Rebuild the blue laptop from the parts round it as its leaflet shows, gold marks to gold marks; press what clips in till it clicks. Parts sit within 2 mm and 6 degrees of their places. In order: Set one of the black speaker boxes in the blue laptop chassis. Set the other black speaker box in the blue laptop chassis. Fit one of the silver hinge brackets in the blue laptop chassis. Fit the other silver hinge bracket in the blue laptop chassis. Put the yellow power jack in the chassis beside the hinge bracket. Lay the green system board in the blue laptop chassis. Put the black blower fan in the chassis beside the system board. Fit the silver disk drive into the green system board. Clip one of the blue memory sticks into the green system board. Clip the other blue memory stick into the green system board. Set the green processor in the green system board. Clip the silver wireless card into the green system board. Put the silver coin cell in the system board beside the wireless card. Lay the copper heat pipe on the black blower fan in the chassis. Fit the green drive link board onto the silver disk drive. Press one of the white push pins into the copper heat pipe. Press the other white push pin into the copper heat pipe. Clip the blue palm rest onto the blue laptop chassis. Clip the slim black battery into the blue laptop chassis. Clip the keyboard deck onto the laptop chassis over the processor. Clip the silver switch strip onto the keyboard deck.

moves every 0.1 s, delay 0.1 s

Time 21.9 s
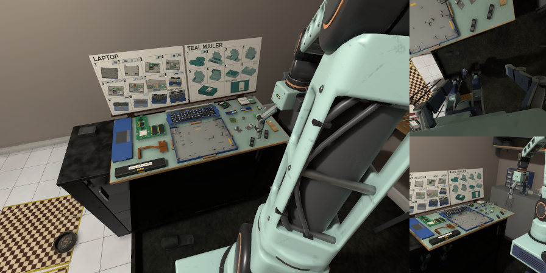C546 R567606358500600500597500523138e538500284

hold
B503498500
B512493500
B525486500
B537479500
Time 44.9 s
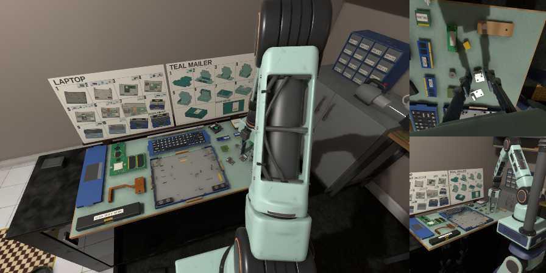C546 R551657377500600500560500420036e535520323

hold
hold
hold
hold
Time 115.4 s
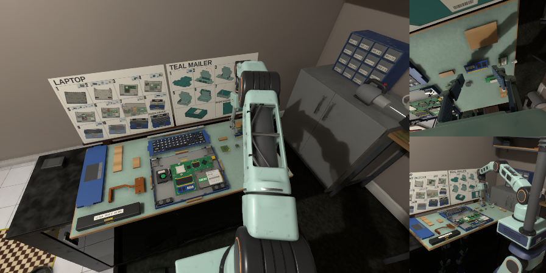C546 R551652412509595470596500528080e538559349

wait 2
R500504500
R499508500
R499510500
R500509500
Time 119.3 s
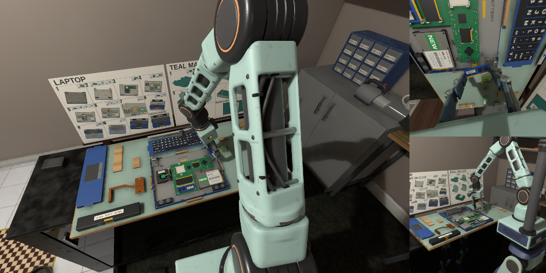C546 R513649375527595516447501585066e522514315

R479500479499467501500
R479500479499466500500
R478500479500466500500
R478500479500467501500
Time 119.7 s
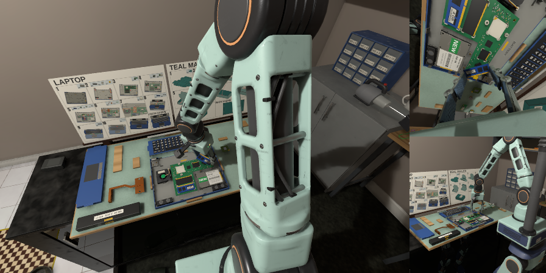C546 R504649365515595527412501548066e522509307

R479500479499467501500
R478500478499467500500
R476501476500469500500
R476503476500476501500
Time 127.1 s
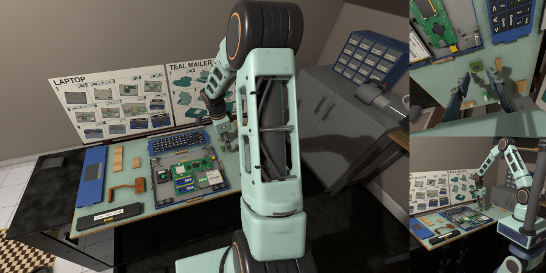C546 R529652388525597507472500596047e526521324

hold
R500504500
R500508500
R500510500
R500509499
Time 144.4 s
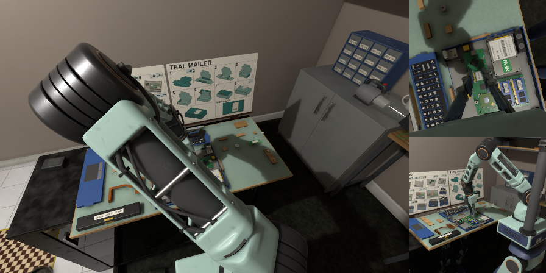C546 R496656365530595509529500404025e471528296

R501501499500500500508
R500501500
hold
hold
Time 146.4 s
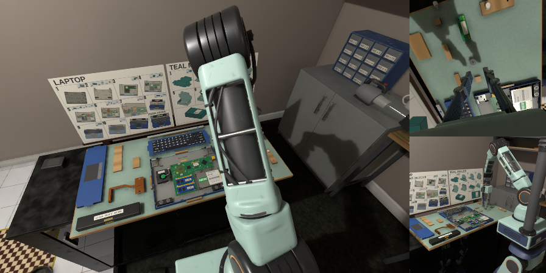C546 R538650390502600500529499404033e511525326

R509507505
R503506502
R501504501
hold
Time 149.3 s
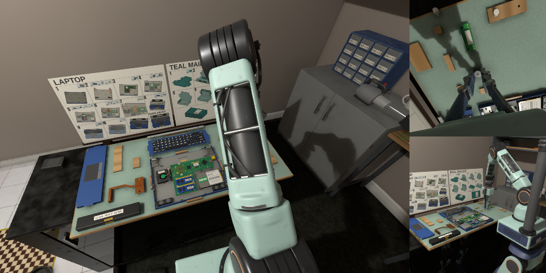C546 R544656393501600499528499404018e515530331

R475485484e483485481
R465490479
R460495475
R457499473
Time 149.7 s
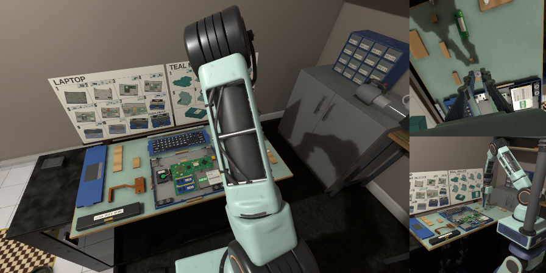C546 R534650387501600500528500404018e509524324

R457500473
R458500473
R462501476
R468503480
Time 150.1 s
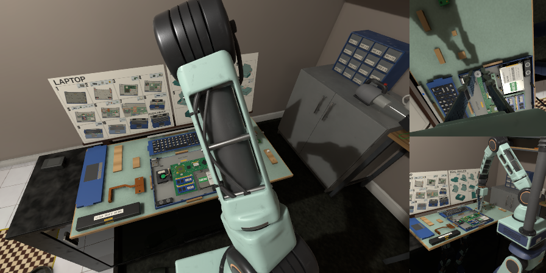C546 R515650375501600500528500404018e501519313

R478506487
R487508493
R495507497
R499505499500501500500
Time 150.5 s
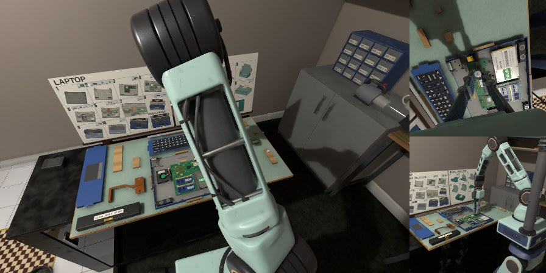C546 R505652369501600500528499404018e497518309

hold
R500501500500500500500
hold
hold
hold
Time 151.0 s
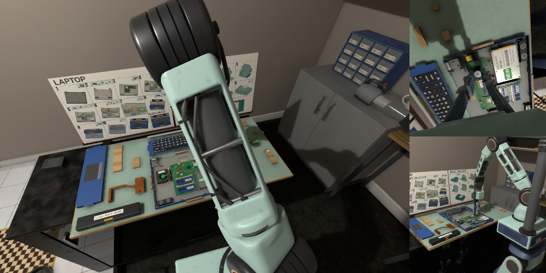C546 R505653368501600500527499404018e496518310

hold
R500502500
R500504500
R500504500500499500500
R500503500
R500503500
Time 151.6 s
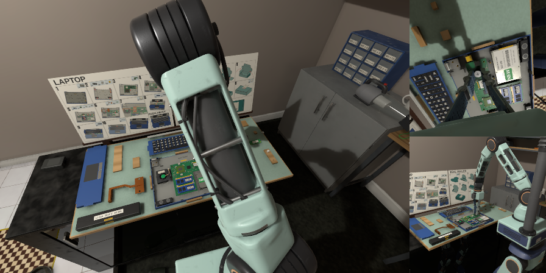C546 R505655368501600500528499404018e496519311

hold
R500501500
hold
hold
R500500500500500500510
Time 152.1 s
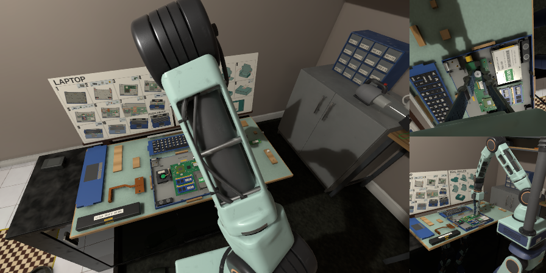C546 R505656368501600500528499404018e496519311

R500500500500500500507
hold
hold
hold
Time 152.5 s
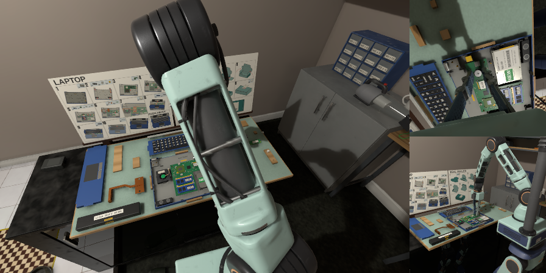C546 R505656368501600500528499404026e496519311

hold
R500496500
R498491499500500500492
R490486495
R479485491500500499500
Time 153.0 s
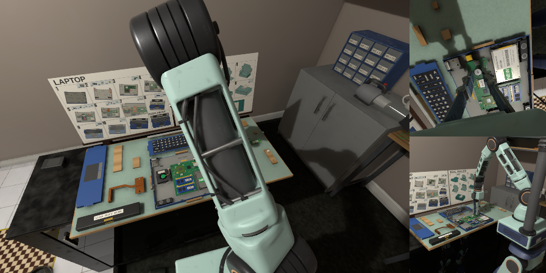C546 R504653368501600500528499404020e496519310

R465489485501500497500
R453494481501500495500
R447498478502500493500
R447500478502500493500
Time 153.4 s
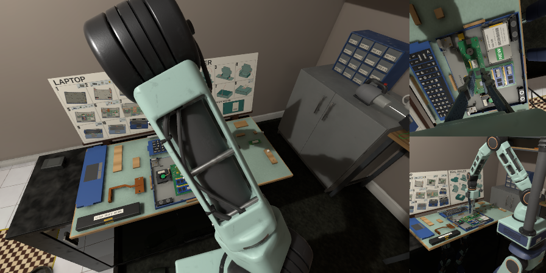C546 R488649361506600501528499404018e490516300

R445500477502500493500
R446500477502500493500e465515469
R445500476502500493500e466518469
R447501477502500494500e470520472
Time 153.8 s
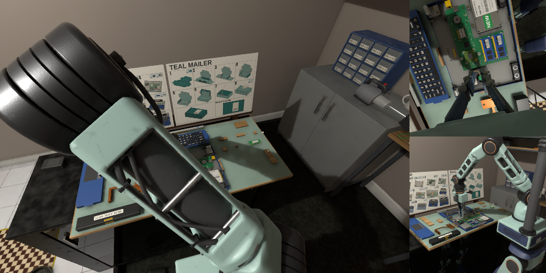C546 R464649351517598505528500404018e475521286

R449501479502500494500e474521476
R452501480502500495500
R461501483501500497500
R470502487500500498500
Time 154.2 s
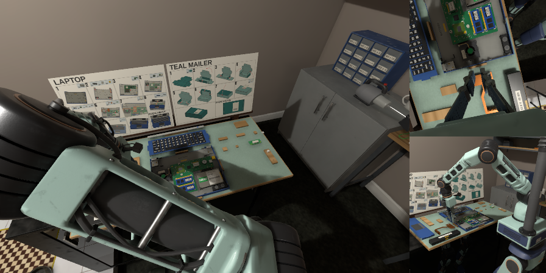C546 R443649342526596508528500404018e463530276

R480504492
R489505496
R496505498
R499503500
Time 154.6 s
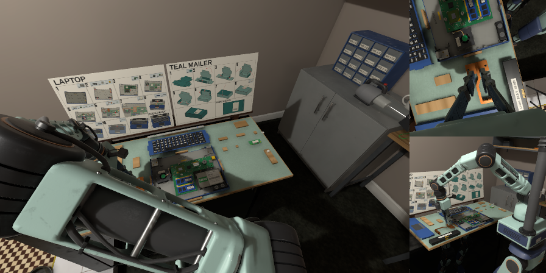C546 R435650338527596508528500404018e459535273

hold
hold
hold
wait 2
R500504500
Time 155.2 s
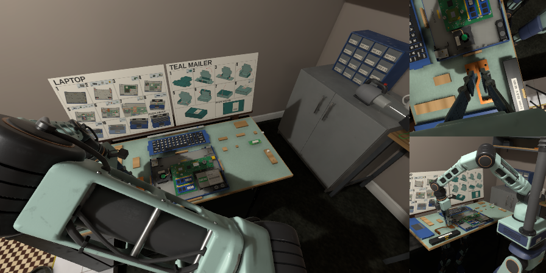C546 R435651338527596508528500404018e459535274

R500508500
R500510500
R500509500
R500507500
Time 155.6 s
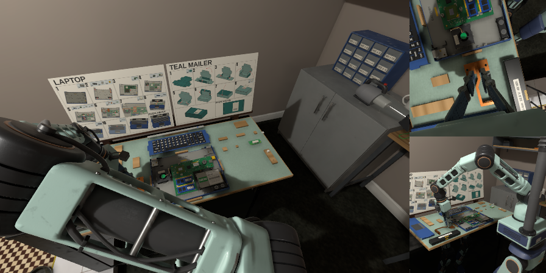C546 R435654338527596508528500404018e458537274

R500505500
hold
R500501500
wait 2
R500501500500500500491
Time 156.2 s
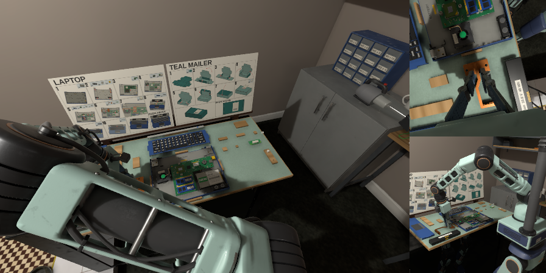C546 R435656339527596508528500404018e457538275

R500501500500500500491
R500501500500500500492
hold
R500500500500500500497
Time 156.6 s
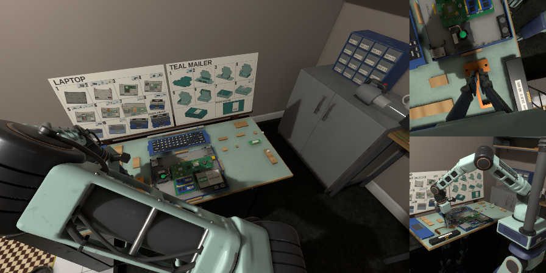C546 R435656339527596508528500404008e457538274

hold
hold
hold
R500497500
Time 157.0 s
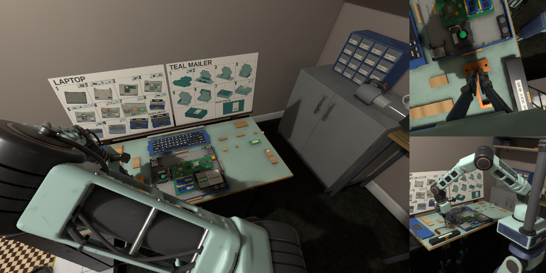C546 R435656339527596508528500404007e457538274

R500493500
R505488502
R513482506
R523482512
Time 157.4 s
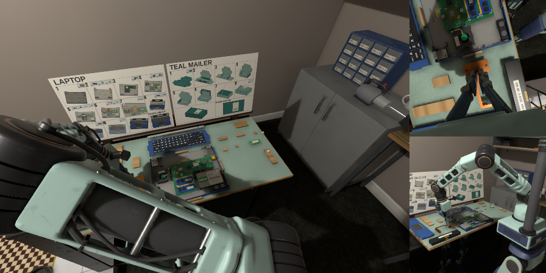C546 R437652339527596508528500404007e458536274

R533486517
R540493519
R542497520
R541499520
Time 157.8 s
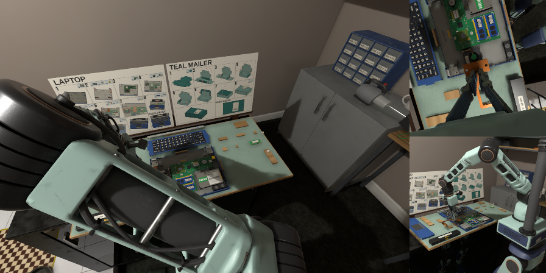C546 R451647346527596508528500404007e464529277

R541499520500499500500
R538500518
R534501516
R524504511
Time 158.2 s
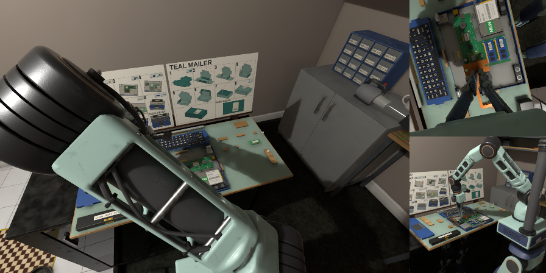C546 R468647355526596508529500404007e469525283

R514506506
R506506502
R501504501
R500502500
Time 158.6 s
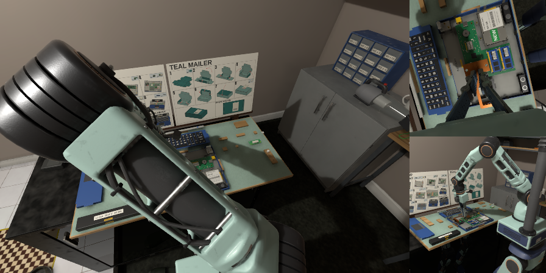C546 R474650357526596508529500404007e471525287

R500501500
hold
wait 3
R500504500
R500508500
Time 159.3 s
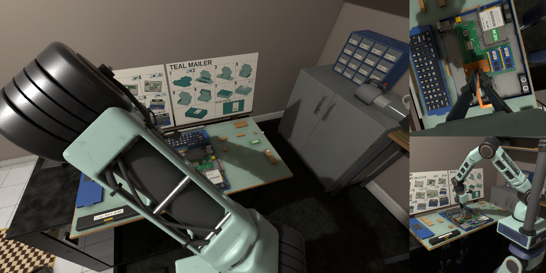C546 R474650357527596508529500404007e471525287

R500510500
R500509500
R500506500
R500504500
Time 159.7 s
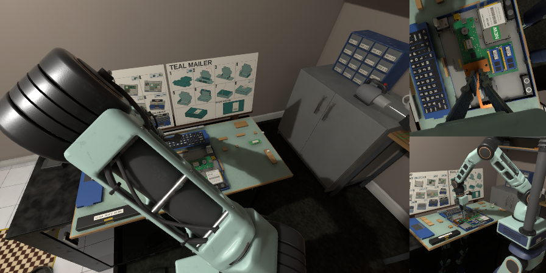C546 R474654357527596508529500404007e469527289

hold
R500501500
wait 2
R499501499
R498501499
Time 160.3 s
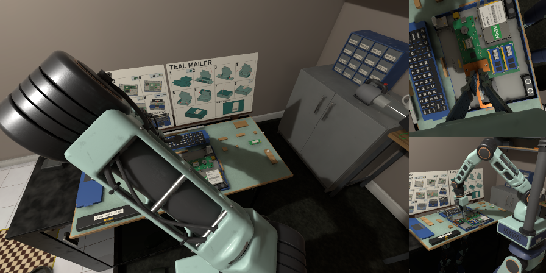C546 R474655357527596508529500404007e469528289

R499501498
hold
R502500499
R502500500
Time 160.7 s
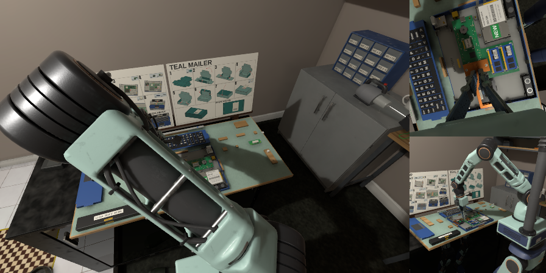C546 R474655357527596508529500404007e469528289

R502499502
R501499503
R500500503
R499500502
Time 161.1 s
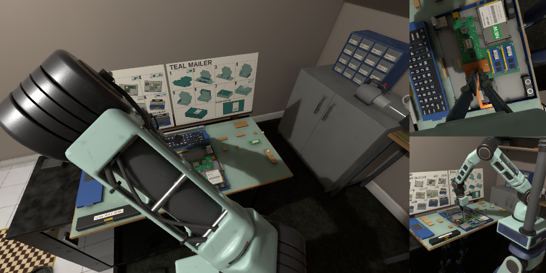C546 R474655357526596508529500404007e469528289

R498500501
R498500500
R498500499
hold
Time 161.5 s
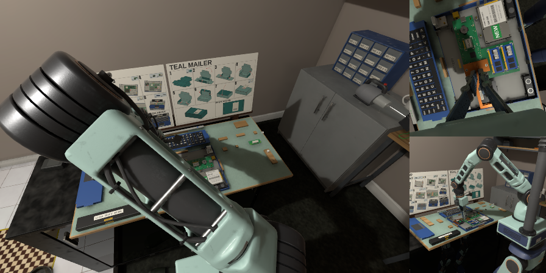C546 R474655357527596508529500404007e469528289

hold
R501499500
hold
hold
hold
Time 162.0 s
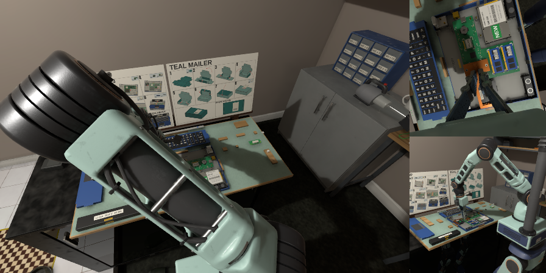C546 R474655357527596508529500404007e469528289

R500500500500500500510
hold
hold
hold
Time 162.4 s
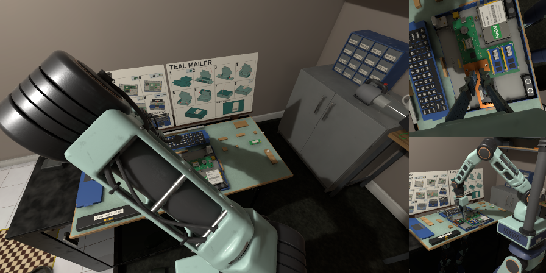C546 R474655357527596508529500404017e469528289

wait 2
R500496500
R502491501
R511487504
R522487509500500500507
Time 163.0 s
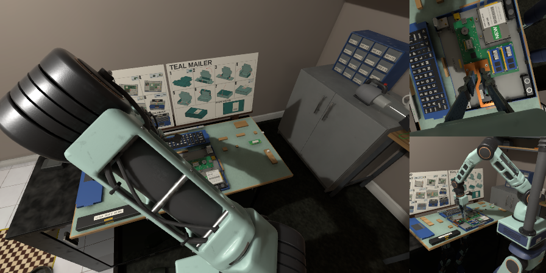C546 R474653357527596508529500404017e470527288

R536490516499500502500
R547495521499501503500
R552498523499501504500
R554500523498500505500
